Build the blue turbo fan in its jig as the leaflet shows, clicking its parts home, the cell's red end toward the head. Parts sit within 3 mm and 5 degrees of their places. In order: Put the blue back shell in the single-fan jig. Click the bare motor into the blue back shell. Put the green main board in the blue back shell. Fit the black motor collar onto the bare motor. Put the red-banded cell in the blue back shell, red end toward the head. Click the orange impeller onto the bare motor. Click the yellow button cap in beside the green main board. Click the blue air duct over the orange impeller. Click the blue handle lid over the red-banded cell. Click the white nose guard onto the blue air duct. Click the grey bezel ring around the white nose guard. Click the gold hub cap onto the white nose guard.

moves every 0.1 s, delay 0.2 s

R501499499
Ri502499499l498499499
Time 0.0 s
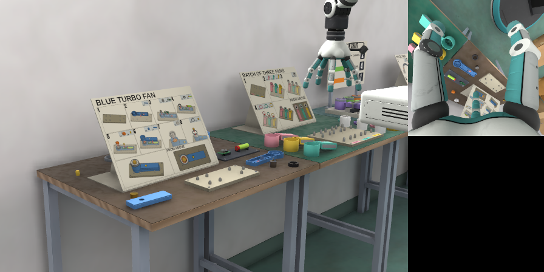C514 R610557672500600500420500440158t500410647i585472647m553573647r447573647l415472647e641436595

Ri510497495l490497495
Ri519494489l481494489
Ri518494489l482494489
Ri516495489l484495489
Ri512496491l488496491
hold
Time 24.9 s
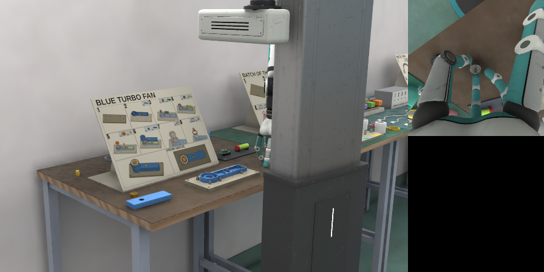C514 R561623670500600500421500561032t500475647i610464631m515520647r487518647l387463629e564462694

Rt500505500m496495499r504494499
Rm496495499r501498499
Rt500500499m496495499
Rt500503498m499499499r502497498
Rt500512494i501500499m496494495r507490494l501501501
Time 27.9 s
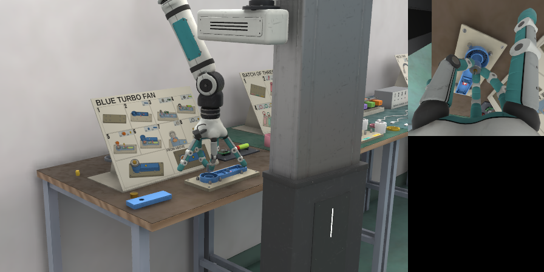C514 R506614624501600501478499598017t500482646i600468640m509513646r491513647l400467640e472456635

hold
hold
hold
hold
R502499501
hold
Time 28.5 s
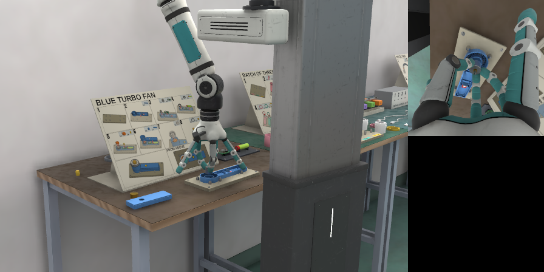C514 R505615623500600500478500598017t500482646i600468640m509513646r491513647l400467640e472457636

hold
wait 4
R501502501
R501505501
R501508500r512479485
R501508500
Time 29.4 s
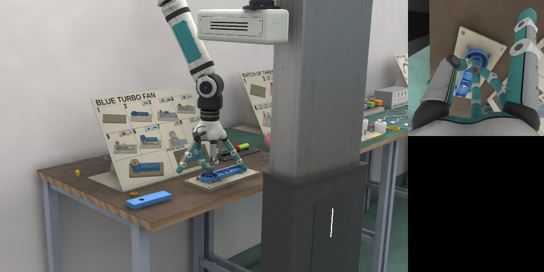C514 R505616624500600500478500598017t500482646i600468640m509513646r491513647l400467640e472458637

R501507500
R501505500
R501505500
R502505500
R502506500
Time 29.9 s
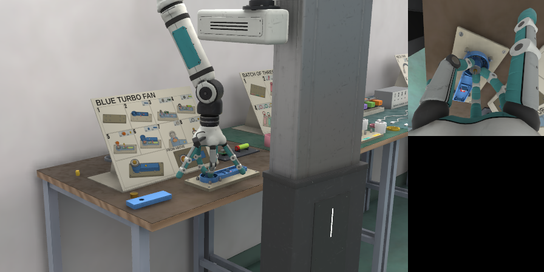C514 R505619624500600500478500598017t500482646i600468640m509513645r491513647l400467640e471462637

R501508500
R501509500r513482487
R501509499
hold
hold
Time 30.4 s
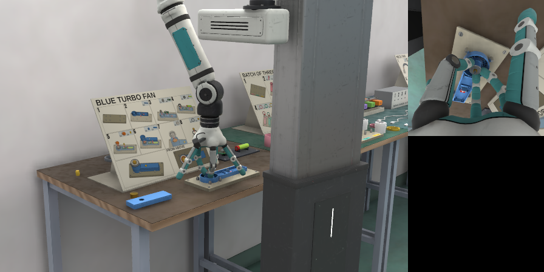C514 R505620624500600500478500598016t500482646i600468640m509512645r492512646l400467640e471462636

R501505500
R501502500
R502499500
R502497500
R502497500
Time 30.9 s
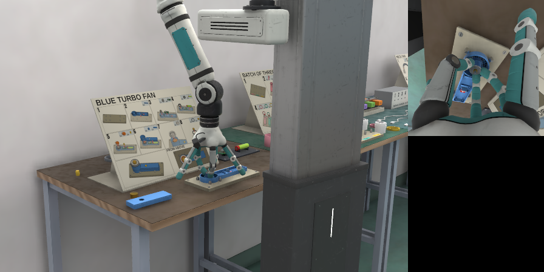C514 R505620624500600500478500598017t500482646i600468640m509513645r492513646l400467640e471462636

hold
hold
R501499500
hold
hold
Rr512480486
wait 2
R501501499t500512494m494492495r507490494
R501502499t500501500m500499500r501500500
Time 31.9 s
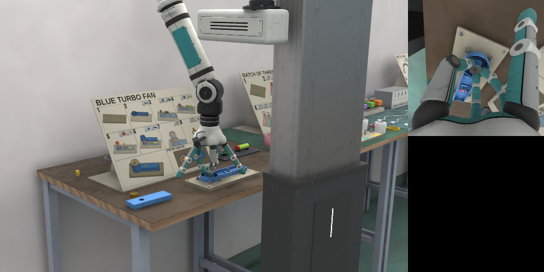C514 R505619624500600500478500598017t500482646i600468640m509513645r492513646l400467640e471461637

Rt500499500m500501500r500501500
Rm500500499
Rt500500499m500500499r500500499
Rt500499499m501501499r499500499
Rt500496499m502503499r497503499
Rm502503500r497503500
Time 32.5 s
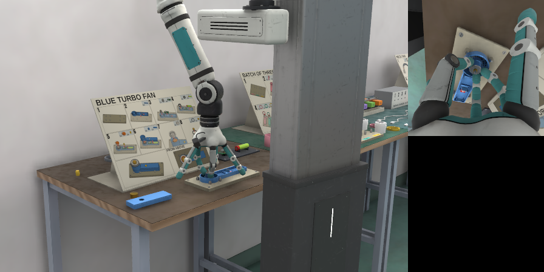C514 R505620624500600500478500598021t500479647i600468640m510515646r491515647l400467640e471462636

R501497500t500498500i501500499m501501500r498502500l499500499
R501485500t500497500i507498495m503504501r496505500l493498495
R503473503t500494500i510497492m505506501r495507500
R509473518m505506501l492497493
R516480535t500497501i507497494l493498494
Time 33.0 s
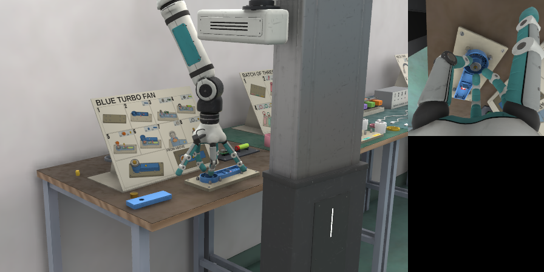C514 R505614624500600500478500598034t500474646i605466636m514519646r486520646l396466637e472456637

R520487545l494498494
R521492546i503499497
R521495546501498499500m500501500
R520496547501496499500l498499499
R519496547501491500500
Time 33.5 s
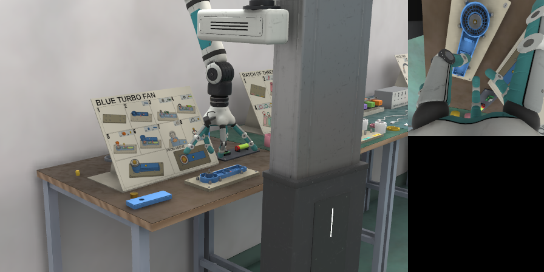C514 R515607647500600500477500597042t500470647i612464630m517523646r483524646l388464630e495447668

R519497547501485500500
R519498547501482500500
R518499546500481500500
R514501546500481499500
R508502547501482499500
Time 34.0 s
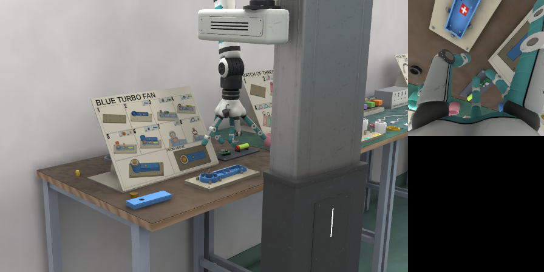C514 R525606672499600500452500588042t500470647i612464630m517524646r483524646l387463629e521442683

R497504545501482500500
R486506540500482500500
R480506529500485500500
R480505519500489500500
R487503510501494500500
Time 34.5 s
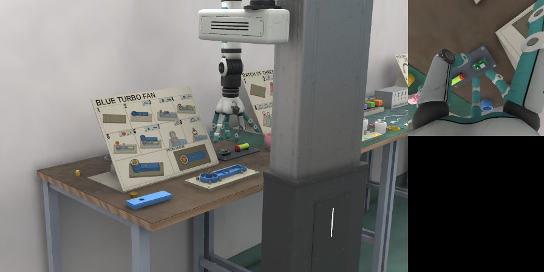C514 R522609695500600500426500567042t500470647i612464630m517524646r483524646l387463629e525445686

hold
hold
R502499499500500500500
hold
hold
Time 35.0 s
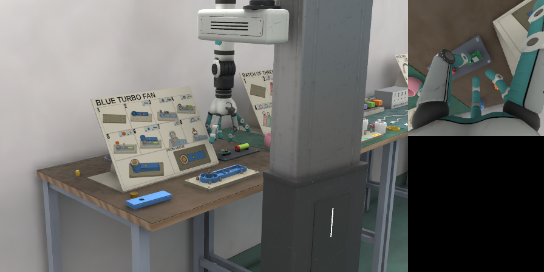C514 R519610697500600500422500563042t500471647i612464630m517524646r483524646l387463629e523446685

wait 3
R500507501
R499515502500499500500
R499520501
R500521501
R501518500
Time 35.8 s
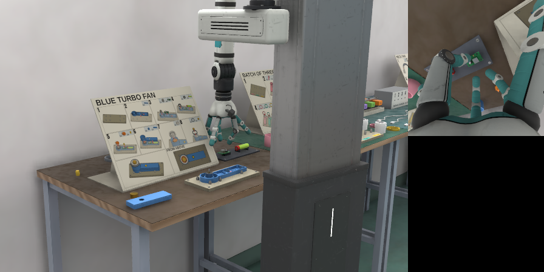C514 R518614698500600500422500562042t500471647i612464630m517524646r483524646l387463629e523451687

R501512499
R500505500
hold
hold
hold
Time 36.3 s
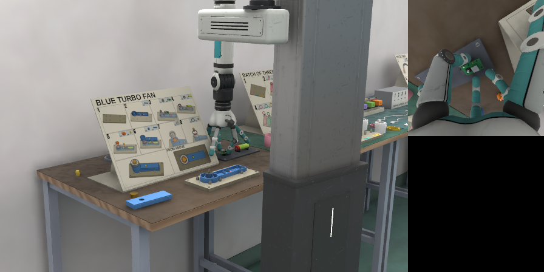C514 R518621698500600500422500562042t500471647i612464630m517524646r483524646l387463629e522457688

Rt500504499m499497500r501498500
Rt500506499m498496500r502496500
Rt500505500
Rt500504500m497496500r502496500
Rt500504500m497496500r503496500
Rt500505500
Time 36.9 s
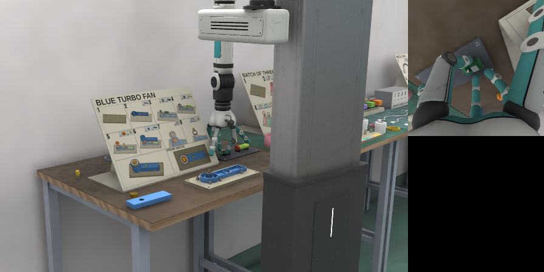C514 R518621698500600500422500562033t500476647i612464630m515520646r485520646l387463629e522457688

Rt500504500m497496500r503496500
Rt500504500m497496500r503496500
Rt500505500m497496500r503496500
Rm497496500r503496500
Rt500499500m499499499r503496500
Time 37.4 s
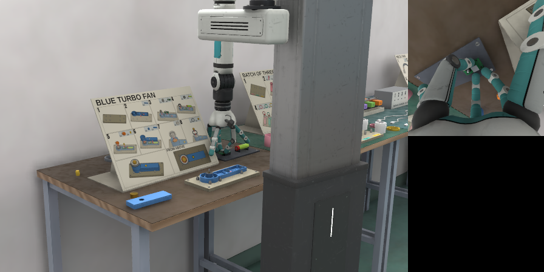C514 R518621698500600500422500562020t500483647i612464630m511515647r489515647l387463629e522457688

Rr503496500
Rr504495500
Rr504495500
Rt500501500r504494499
Rt500504498m499498499r502497497l501501501
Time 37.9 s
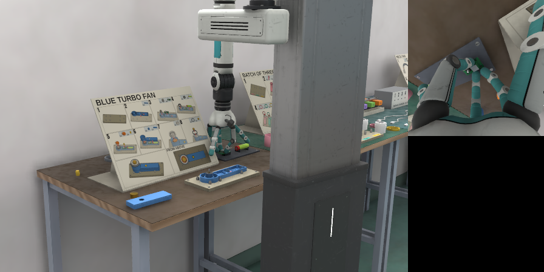C514 R518621698500600500422500562017t500481647i612464630m510514646r493511648l387463629e522457688

Rt500508496i495501504m497496498r503495495l505502504
Ri494502505r503494495l506502505
Ri494502505r504493495l506502505
Ri494502505r504493496l506502505
Ri494502505l506502505
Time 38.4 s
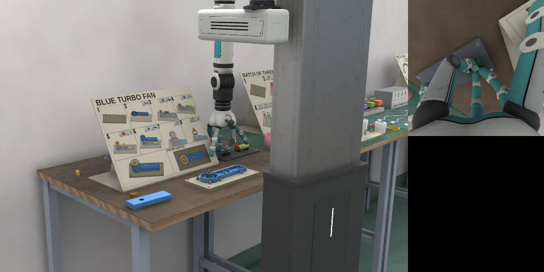C514 R518621698500600500422500562013t500483646i607465634m508511645r493511647l393465634e522457688

Ri494502504l506502504
Ri494502504l506502504
Ri494502504l507502504
R500498500i494502504l507502504
R500489500i494503504l507502504
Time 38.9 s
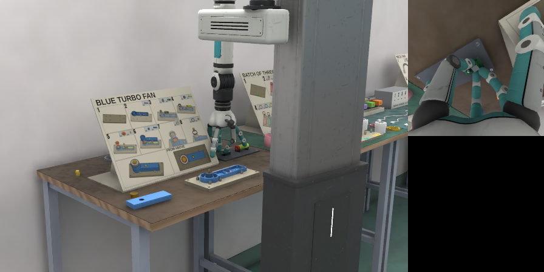C514 R518621698500600500422500562013t500483646i601467638m508511645r493512647l401468640e522457688

R500480499i494503504l507502504
R500478488i494503503
R500480476
R498486463
R497493452i497501501
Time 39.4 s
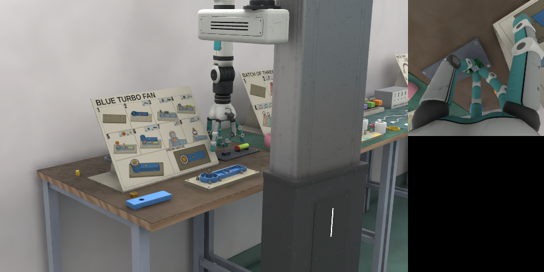C514 R518612693500600500422500563013t500483646i592470644m508511645r493512647l410471645e521448685

R498497446500501499500
R498499445
R497500445
R497501445
R497501445
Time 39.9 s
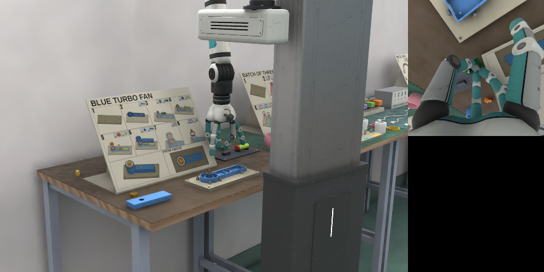C514 R516611666501600500423501563013t500483646i589471645m508511645r493512648l411471645e507447678

R498502446499501501500
R498504450
R499507455
R500510467
R500512482
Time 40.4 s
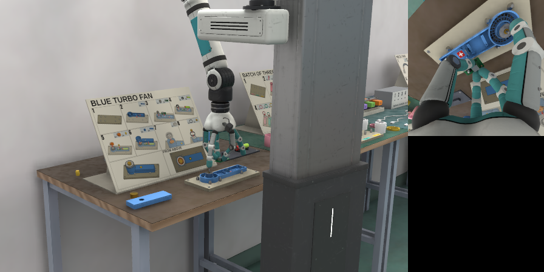C514 R514613638501600500423500564013t500483646i589471645m508511645r493512648l411471645e485455660

R501509493
hold
R501500500
hold
hold
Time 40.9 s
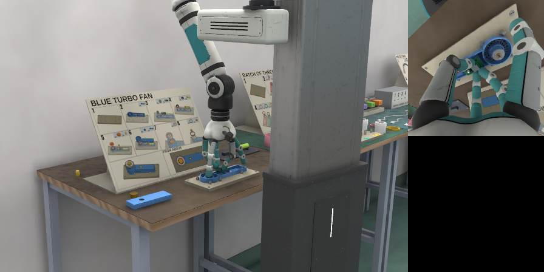C514 R514617633500600500423500564013t500483646i589471645m508511645r493512648l411471645e481460655

hold
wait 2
R501502501500503500500
R502504501501506500500
R502505500
R501504500
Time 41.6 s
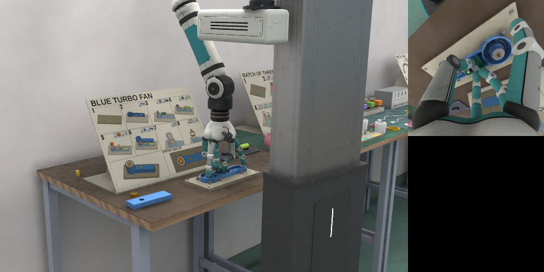C514 R514618633501600500426500567013t500483646i589471645m508511645r493512648l411471645e481461655

R501502500
hold
hold
Ri502499499r503493496l498499499
Rt500502499i511496494m501502501r499498498l489497493
Rt500498500i515495491m503504502r496503499l485495491
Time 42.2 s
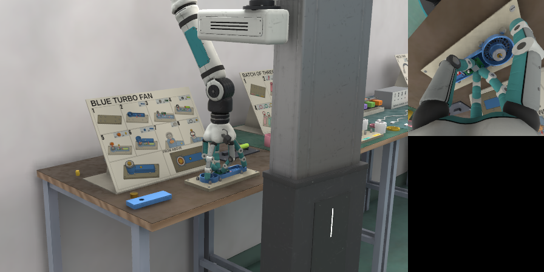C514 R514619633500600501427500568013t500483646i589471645m508511645r494512647l411471645e481463655

Rt500497501i518494488m504505502r495504500l481494487
Rt500497501i514495489r495504500l485495489
Ri510497492r497503500
Ri505499496
hold
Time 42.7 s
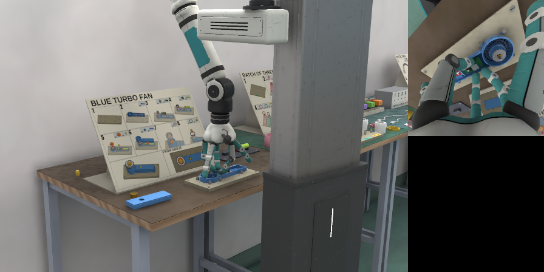C514 R514619633501600501427500568023t500480647i610464631m511516647r488516647l389464631e481463655

Ri501500500
Rr501500500
hold
R501493500t500497500m502503500r499502500
R501481500t500493500m504506500r496505500
R509476504499502500500t500490500m506508500r494508500
R523480512499505500500t500489500m507509500r493509500
R534489519500507501500t500489500m507510500r493510500
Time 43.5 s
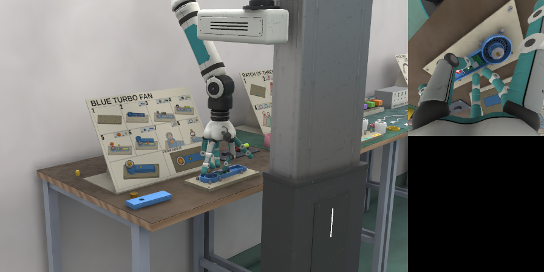C514 R514615633501600500427500568029t500477647i613464629m513518647r487518646l388463630e481459655

R537496522500507501500t500489500m507510500r493510500
R537500522500508500500t500489500m507510500r493510500
R537502521501508499500t500492500r494507500
R537502520501508499500
R537502521500509500500
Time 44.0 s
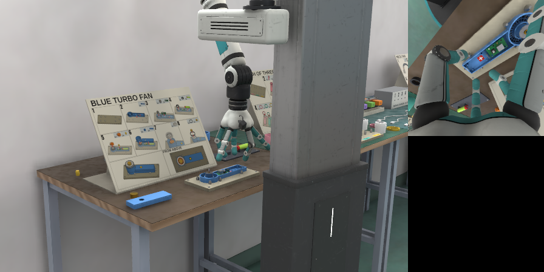C514 R532610644500600499436500577067t500458647i613464629m524533647r476533646l388463630e514456684

R538502522500509500500
R539502523500509499500
R541502524500510499500
R543502526501510499500
R543503525501510500500
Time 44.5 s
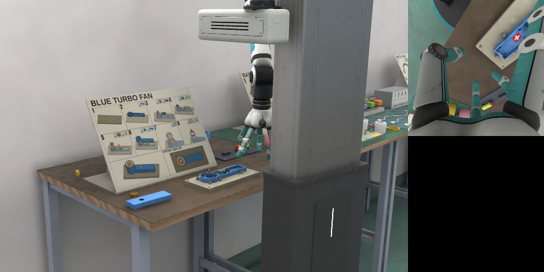C514 R552612656500600499450501587073t500455647i613464629m526536647r473536646l388463630e555454693

R542503524500510500500
R539502523500509499500
R533501520500508499500
R524501515500506499500
R516500509500504499500
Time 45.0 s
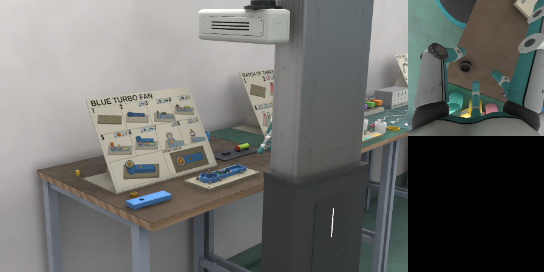C514 R575613670500600500466500594073t500455647i613464629m526536647r473536646l388463630e582451688

R507500503
hold
hold
R499499499
hold
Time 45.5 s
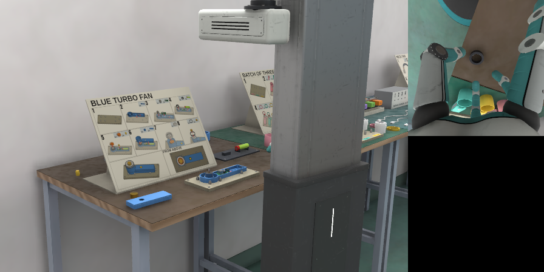C514 R581614673500600500471500596073t500455647i613464629m526536647r473536646l388463630e585450687

hold
R498499499
hold
hold
hold
hold
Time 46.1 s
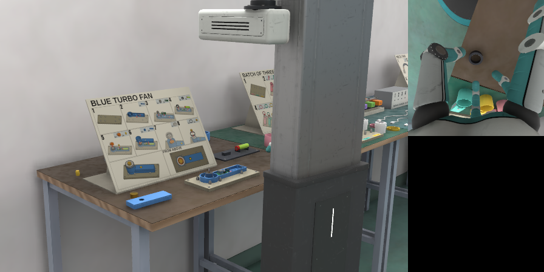C514 R580614673500600500471501596073t500455647i613464629m526536647r473536646l388463630e585450687

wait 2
R500506499t500504500m498497500r502498500
R501512499500500501500t500506500m497496500r503497500
R501516500m497496500r503497500
R501517501t500506500m497496500r503496500
R500516499t500506500m497496500r503496500
R500513499t500506500m497496500
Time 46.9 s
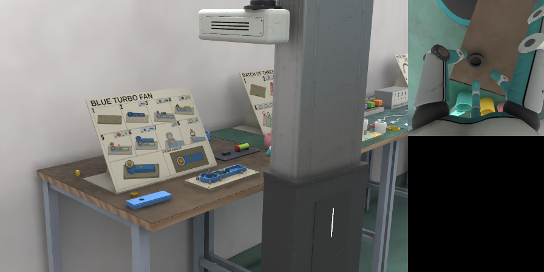C514 R580619673499600499471500596064t500461647i613464629m524532647r476533646l388463630e586457688

R500509499t500506500m497496500r503496500
R500506499t500506500m497496500r503496500
R500503500t500506500m497496500
Rt500506500m497496500r503496500
R499500499t500506500m497496500r503496500
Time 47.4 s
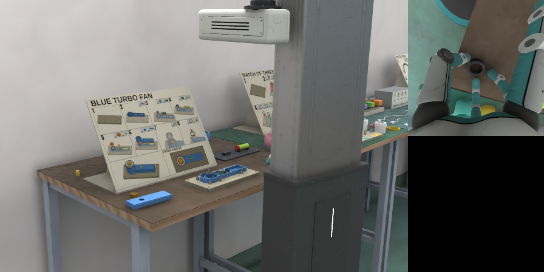C514 R580625674500600499471500596048t500471647i613464629m519526647r480528646l388463630e586462688

Rt500506500m497496500
Rt500506500m497496500r503496500
Rt500501500m498498500r503496500
Rt500500499m500500499
R500500499t500506497m497496498r501498499
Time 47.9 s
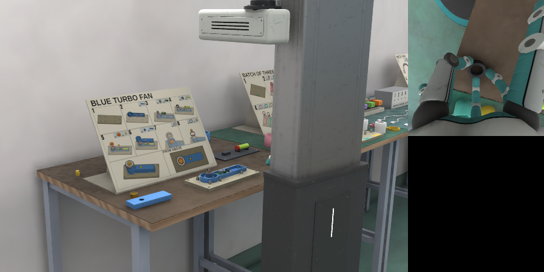C514 R580625673500600499471500596036t500478648i613464629m516522647r483523647l388463630e586462688

Rt500512495i497500502m495492496r503495497l502501502
Rt500513494i494502505m494491496r504494496l506502505
R500498499i494502505r505493496l507502506
R500489499t500511495i494502505l506502505
R498479498i494502505m494490496l506502505
R488475492501500499500i494502505l506502505
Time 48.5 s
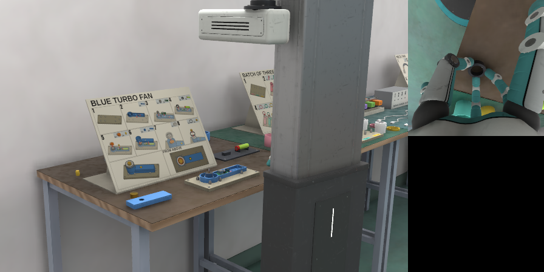C514 R580625673499600499471500596034t500480646i607465634m516522647r484522646l393465635e586460688

R476476484i494502504l506502504
R464482477500500500500i494502504l503501502
R457489473i495502503m494490495l501501501
R454493471t500512494i494502503m493489495r506491496l503501502
R454494470t500514493m492488494r507490495l503501502
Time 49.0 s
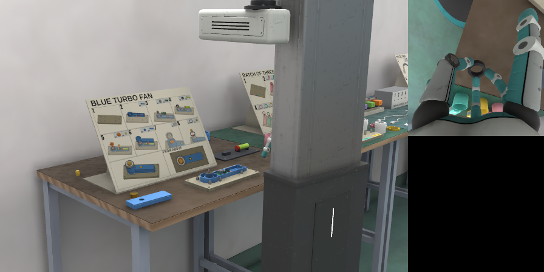C514 R569614666500600500471500596034t500480647i598468640m515522647r484522646l401468640e571453691

R456495471i495501503l501500500
R459495473i495501502l501500500
R461496475l501500501
R463496477l504501502
R465496477l503501502
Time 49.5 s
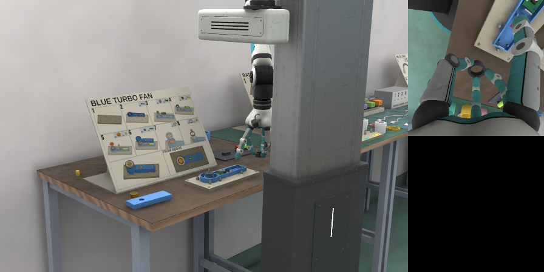C514 R545611651501600500471500596033t500480647i591470645m515522647r484522646l403468641e531455690

R466497477m492487494l500500499
R467497477l501500500
R467497477
R467497475m492487493l504501502
R468497474
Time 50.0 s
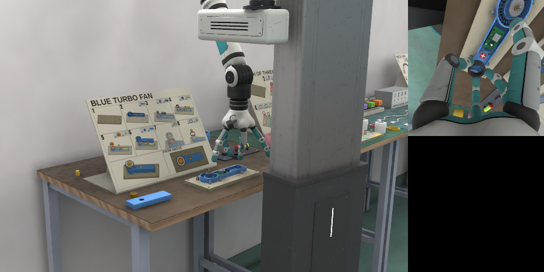C514 R525609639501600500471500596033t500480647i589471645m515522647r484522646l406469643e493454668

R468499474
R469501474l503501501
R477506481
R488511490
R496509497
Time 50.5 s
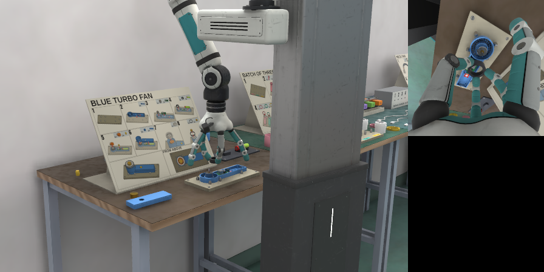C514 R507609625500600501471499596033t500480647i589471645m515521647r484522646l410470645e473452637

R500503499
hold
hold
hold
hold
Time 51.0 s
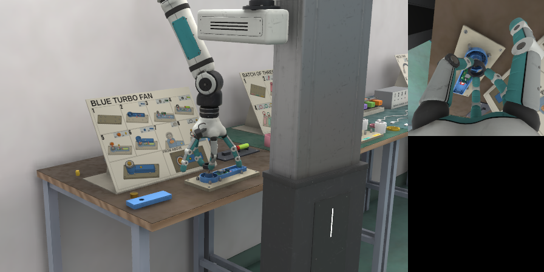C514 R505612623500600500471500596033t500480647i589471645m515521647r484522646l411471645e472454635

R502499501
hold
hold
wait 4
R502503498
R502507497
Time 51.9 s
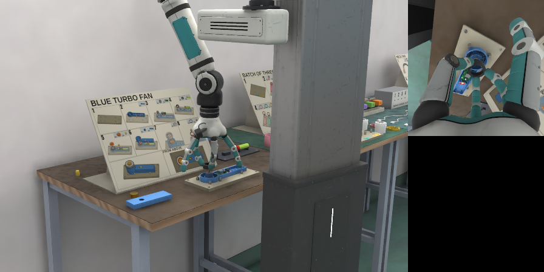C514 R505612623500600500471500596033t500480647i589471645m515521647r484522646l411471645e472454636

R502510498
R502511499
R502509500
R501507500
hold
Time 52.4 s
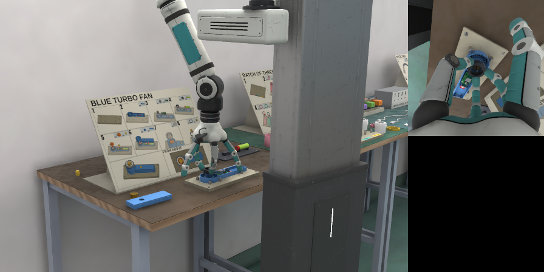C514 R506617623500600500471500596033t500480647i589471645m515521647r484522646l411471645e471460635

hold
hold
Rt500507497m496493497r503495498
Rt500499500m500499500r500499500
Rm500501500r500501500
Rm500501500r500501500
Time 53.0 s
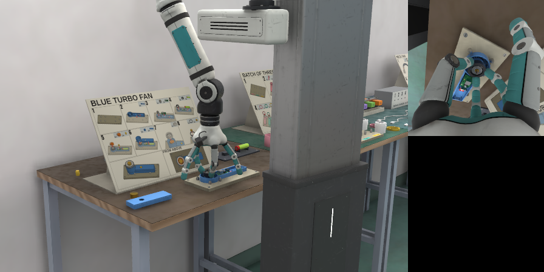C514 R506618623500600500471500596033t500479647i589471645m515522647r484522646l411471645e471461635

Rt500500499m500501500r500501500
Rt500499500i502500499m501501500r499501500l498500499
Rt500495499i503499499m503504499r497504499l497499499
Rt500491500i513496493r496505500l488496493
Rt500493499i516495491m502502499r497503500l487496492
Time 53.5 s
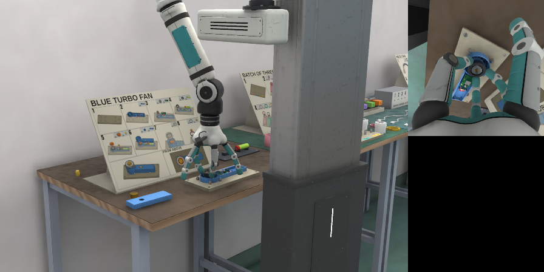C514 R506618623500600500471500596038t500477647i590471644m517524648r483524646l411471645e471461635

Rt500497500i515495490m500499500r499501501l487496492
Ri511496492r501499500l489497492
Rr501498500l491497493
Rr502498500l493498494
Ri504499497
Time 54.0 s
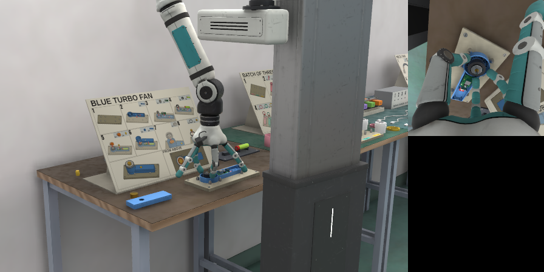C514 R506618623500600500471500596047t500470646i608465633m518525647r481527647l394465634e471461635

Rr501499500l497499498
R501492500t500496500m502503500r498502500
R501479500t500494500i501500499m503504500r497504500
R504472508500499500500t500495500
R509473524500497500500
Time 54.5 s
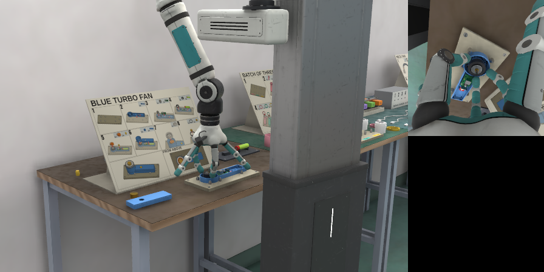C514 R505616623500600500471500596048t500468647i611464631m519526647r481526647l387463629e471457635

R514477538500495500500
R517481546500494500500
R517484548500493500500
R517485547500493500500
R517485547501493500500
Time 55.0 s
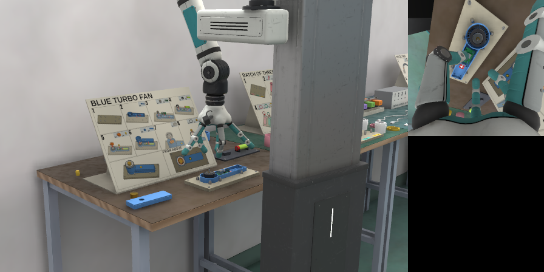C514 R511603640500600500463500593056t500464647i611464631m521529647r479529647l387463629e491442662

R517487548501493500500
R517490549501493499500
R517494549501493499500
R517500549500493500500
R517506549500493500500
